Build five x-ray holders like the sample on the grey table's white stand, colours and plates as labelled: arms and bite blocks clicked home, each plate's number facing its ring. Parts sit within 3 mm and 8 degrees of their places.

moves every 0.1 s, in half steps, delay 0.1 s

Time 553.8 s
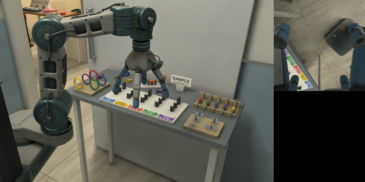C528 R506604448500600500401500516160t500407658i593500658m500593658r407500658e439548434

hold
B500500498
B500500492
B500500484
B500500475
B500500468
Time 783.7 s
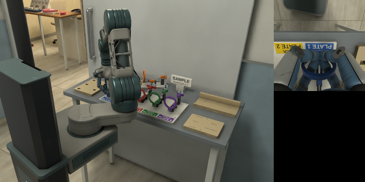C528 R463658551500600500474500597004t500489655i510500656m500512655r489500655e483552494

R505500511
R505500511
R506500513
R507500510
R506500508e501506502
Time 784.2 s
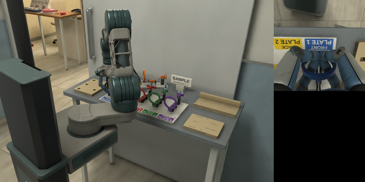C528 R465657554499600498474501596004t500489655i510500656m500512655r489500655e483553497

Re500508500
hold
hold
hold
R503500505
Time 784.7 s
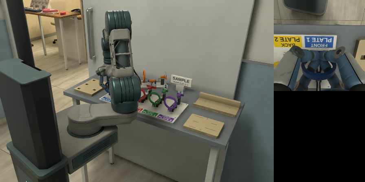C528 R466657555499600498474501596004t500489655i510500656m500512655r489500655e483554497

R507498510
R509500513
R510500515
R509498513
R508500512
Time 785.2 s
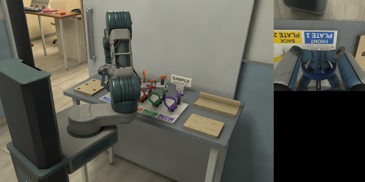C528 R467657558499600498474501596004t500489655i510500656m500512655r489500655e484555499

R506500508
hold
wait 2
Rt500515490i473500480m500474481r526500481
Rt500501497i492500492m500492493r508500493
Rt500483502i515500501m500514501r485500501
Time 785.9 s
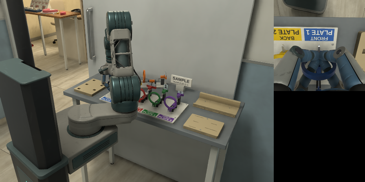C528 R468657559499600499474501596004t500488655i510500656m500512655r489500655e484555500

Rt500479503i524500502m500523502r477500502
Rt500478504i525500504m500524504r476500504
Rt500489501i515500502m500515502r486500502
Rm500505501
Ri501500500m500501500
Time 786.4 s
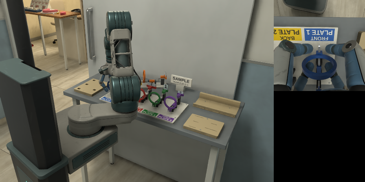C528 R468657559499600499474501596050t500465657i534500658m500534657r466500657e484555500

R500494500
R500482500
R500462500
R500436500t500501500
R499422496
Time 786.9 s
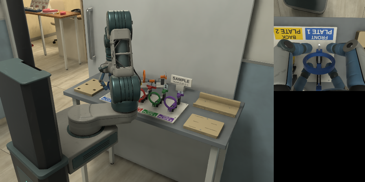C528 R468653559499600499474501596050t500465657i535500658m500534657r465500657e484554498

R500422486499500498500
R502430467
R503442443
R503452421
R504462408
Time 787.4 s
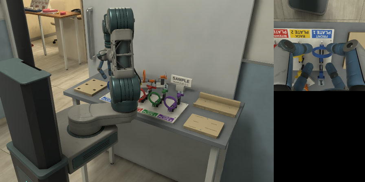C528 R468634552500600499474501596050t500466657i535500658m500534657r465500657e487550486

R504470408
R504474413
R504480430
R504486452
R502494474
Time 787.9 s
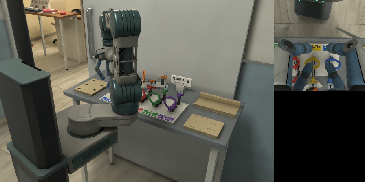C528 R469626530500600499474500596050t500466657i535500658m500534657r465500657e493548463

R501498490
hold
hold
hold
hold
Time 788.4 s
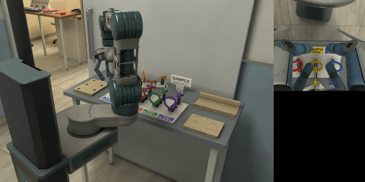C528 R470625526500600498473501596050t500466657i535500658m500534657r465500657e494548460

hold
hold
hold
hold
hold
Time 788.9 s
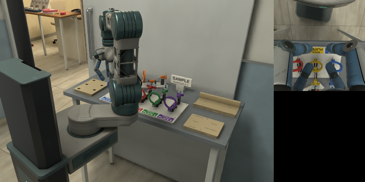C528 R470625526500600498474501596050t500466657i535500658m500534657r465500657e494548460

hold
hold
hold
hold
hold
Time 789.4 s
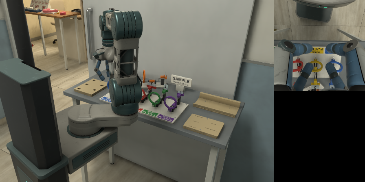C528 R470625526500600498474501596050t500466657i535500658m500534657r465500657e494548460

done
